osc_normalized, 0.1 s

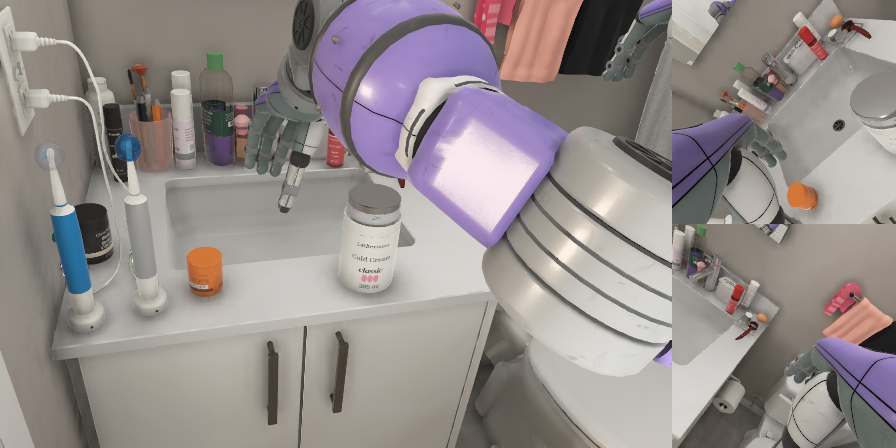R 514 99 1174, 0 0 -100, 100 0 0, 96, tips 15 -12 123, 21 106 124, 4 106 125, -13 107 122. L 531 567 1060, -1 24 -97, -100 0 1, 75, tips 15 -2 125, 21 -92 126, 4 -92 125, -12 -93 122. Camera -21 675 1347, 81 -27 -52, -27 -96 7

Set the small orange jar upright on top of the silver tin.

[0.000, 0.000, 0.000, 0.000, 0.000, 0.000, -1.00, 0.000, 0.000, 0.000, 0.000, 0.000, 0.000, 0.000, 0.000, 0.000, 0.000, 0.000, 0.000, 0.079, 0.063, -0.090, 0.016, 0.003, 0.002, -0.58, 0.000, 0.000, 0.000, 0.000, 0.000, 0.000, 0.000, 0.000, 0.000, 0.000, 0.000, 0.000]
